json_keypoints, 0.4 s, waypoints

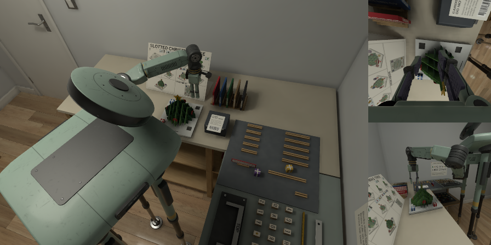R 651 117 183, 0 0 -100, -90 -44 0, 38. Base. Camera -85 -498 1097, 45 45 -77, 63 -77 -9
{"arm": {"points": [650.8, 117.0, 303.3, 677.1, 129.7, 183.3, 624.5, 104.3, 183.3]}, "base": [0.0, 0.0, 0.000]}

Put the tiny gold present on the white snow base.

{"arm": {"points": [660.5, -32.6, 298.1, 686.2, -19.8, 178.0, 634.6, -47.3, 178.2]}, "base": [0.2, 0.0, 0.000]}
